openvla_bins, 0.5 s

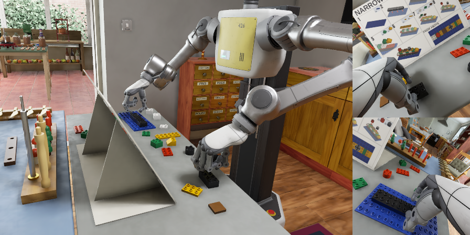R -179 -24 1159, 2 98 21, -90 10 -42, 15, tips 16 29 122, 17 73 124, 7 46 80, -11 44 71. L 93 144 730, -10 88 46, 93 -8 35, 15, tips 16 -28 122, 18 -73 124, 7 -47 80, -11 -44 71. Base. Camera 414, 5 -94 -33

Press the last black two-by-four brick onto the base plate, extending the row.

127 128 127 128 128 128 37 128 128 128 128 128 128 128 128 128 128 128 128 127 134 130 128 128 128 37 128 128 128 128 128 128 128 128 128 128 128 128 128 128 128
